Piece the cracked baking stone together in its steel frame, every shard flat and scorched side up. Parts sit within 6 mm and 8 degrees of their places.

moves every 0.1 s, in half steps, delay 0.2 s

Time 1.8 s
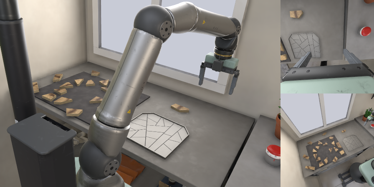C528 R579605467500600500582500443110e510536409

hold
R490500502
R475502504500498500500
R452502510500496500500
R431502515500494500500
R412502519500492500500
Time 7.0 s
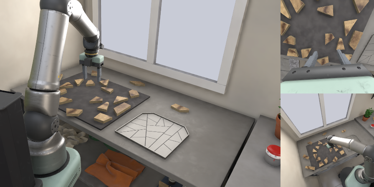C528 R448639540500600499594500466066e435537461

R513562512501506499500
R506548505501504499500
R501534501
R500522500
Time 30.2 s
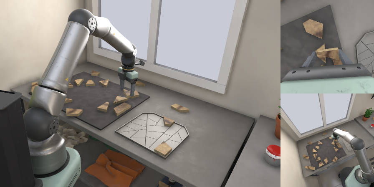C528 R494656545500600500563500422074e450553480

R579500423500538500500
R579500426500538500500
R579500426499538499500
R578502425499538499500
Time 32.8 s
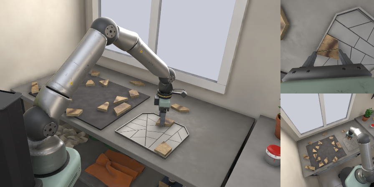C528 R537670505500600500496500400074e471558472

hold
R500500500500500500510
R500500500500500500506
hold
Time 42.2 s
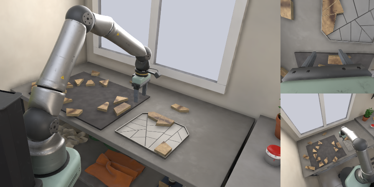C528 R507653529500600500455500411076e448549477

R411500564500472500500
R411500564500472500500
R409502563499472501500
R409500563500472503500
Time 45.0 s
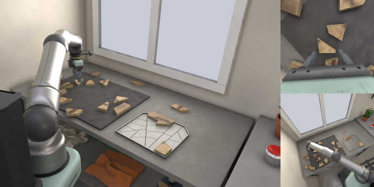C528 R415664595500600500552500415076e416584507

R503516500500500500500
R500508500
hold
hold
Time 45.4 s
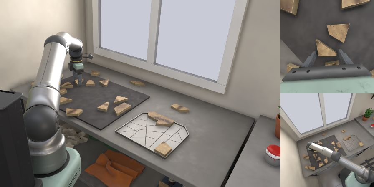C528 R415668595500600500553500415076e416586507

hold
R500500500500500500460
R500500500500500500460
R500500500500500500460
R500500500500500500490
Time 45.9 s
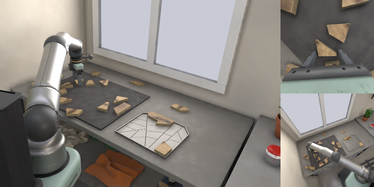C528 R415669595500600500553500415062e416586507

R500492500500500500490
R500478500500500500490
R507462490500502500500
R517450475500508500500
R534452455500514500500
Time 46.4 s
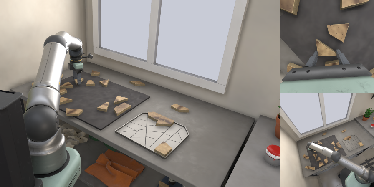C528 R415667595500600500553500415062e416585507

R548466430500520500500
R558480417500524500500
R559490413499526499500
R560498414499526499500
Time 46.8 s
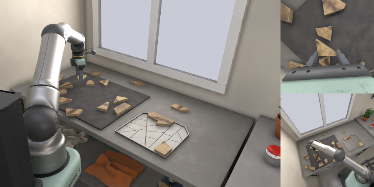C528 R422658585500600500544501410062e418570499

R560500414500524500500
R560498414499524501500
R559498413497526500500
R560498414499526499500
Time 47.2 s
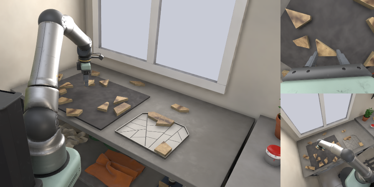C528 R435656566500600501526501403062e421555487

R560500414500526500500
R560500414500526500500
R560500414499526499500
R560498414499526499500
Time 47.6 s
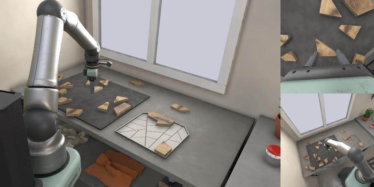C528 R448656547500600501506501400062e425545476

R560500414499526501500
R559500413499524501500
R560500414499524499500
R560498414499526499500
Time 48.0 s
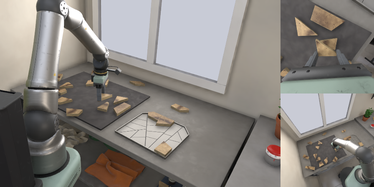C528 R461656528500600500486500401062e429539466

R560498414500526500500
R560500414500526500500
R559504416499526499500
R556508419499524499500
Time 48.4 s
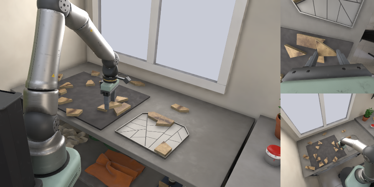C528 R475656508500600500467500406062e433535457

R549512426500520500500
R540518442500516500500
R530526459500512500500
R516530477499508499500
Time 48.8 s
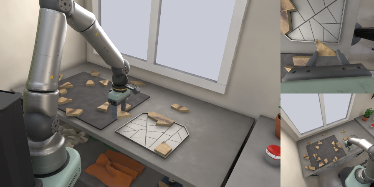C528 R487658491500600501451500413062e438534452

R505526491
R501516499500500500500
R500506500
hold
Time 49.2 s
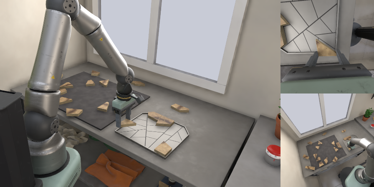C528 R491664485500600500445500416062e441535455

hold
R501502501
R503506500500502500500
R501512499
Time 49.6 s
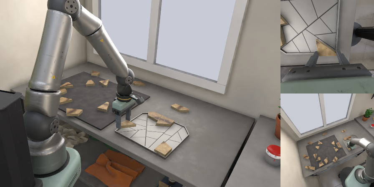C528 R491665485500600500445500416062e442536455

R500516500
R500516500
R499516501
R497512500
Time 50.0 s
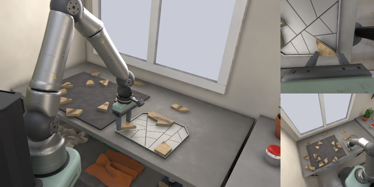C528 R491667485500600500445500417062e443537457

R496506499
R497502497
hold
hold
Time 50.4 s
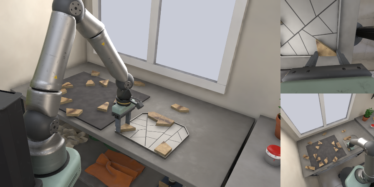C528 R491670485500600500445500417062e444538459

R500500500500500500530
hold
hold
hold
R500498500
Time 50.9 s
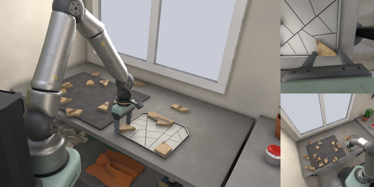C528 R491670484500600500445500417091e444538459

R500486500
R499468501
R495450514500498500500
R493440531500494500500
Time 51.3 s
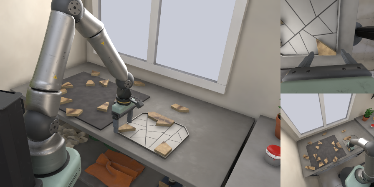C528 R491668484500600500445500417092e444537458

R488444560500490500500
R482458584500488500500
R479476600500486500500
R479488603500484500500
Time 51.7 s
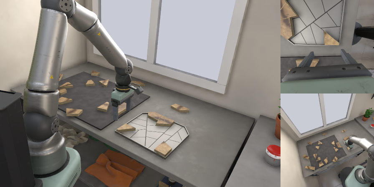C528 R488655494500600501449501414092e438534453

R479496603500484500500
R477500604500484500500
R477502604500484500500
R479504603500484500500
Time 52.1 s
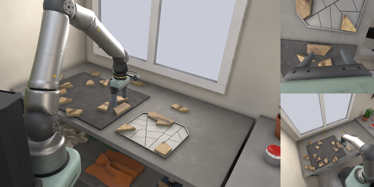C528 R484653517500600500460500408092e436538462

R481508594501486501500
R483512580501488501500
R487520561501490499500
R490526543501494499500
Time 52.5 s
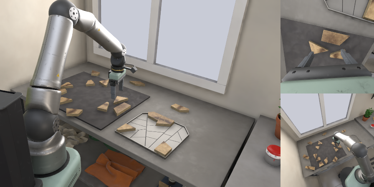C528 R479654538500600500470499404092e436545475

R495524520
R500520506
R500512500
hold
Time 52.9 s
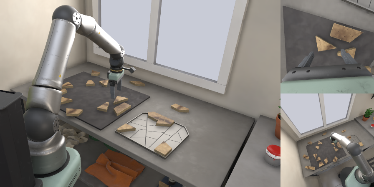C528 R478659546500600500474500403092e436551482

hold
hold
R500510500
R500522500
R500530497
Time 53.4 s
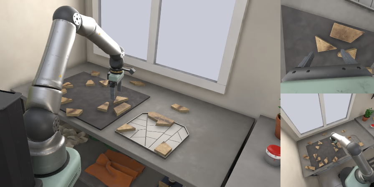C528 R478660546500600500474500403092e436552483

R500532497
R500526500
R499518501
R500508500
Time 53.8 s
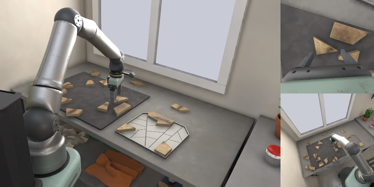C528 R477666546500600500474500403092e437554485

hold
hold
hold
R500500500500498500460
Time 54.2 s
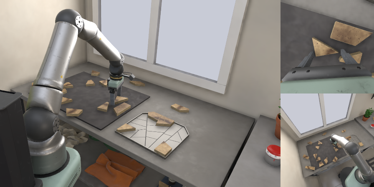C528 R477669546500600500474500403092e437555486

R500500500500498500460
R500500500500500500460
R500500500500502500490
R500490500500500500490
R500476500500500500490
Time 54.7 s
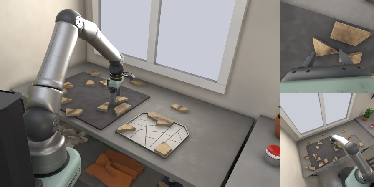C528 R477669546500600500475500403077e437555486

R503460494500492500500
R508448480500476500500
R514452464500462500500
R518470454499450501500
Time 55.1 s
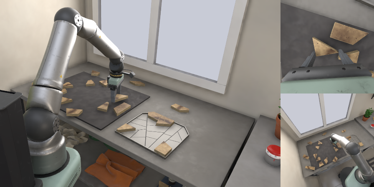C528 R478664545500600500477500403077e437553484

R521486451499442501500
R521494448500438500500
R519496447500440500500
R519498447500440500500
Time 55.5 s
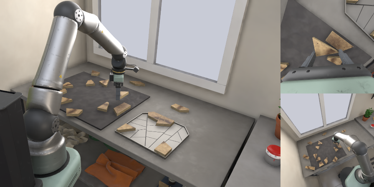C528 R481657536500600500513500401077e440546474

R521500448500440500500
R521500448499440499500
R521500448499440499500
R519500447500440500500
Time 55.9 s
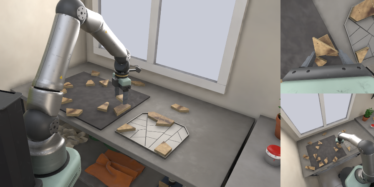C528 R486656524500600500556501417077e445541466

R522500447500440500500
R522500447500440500500
R521498448499440501500
R521498448500440500500
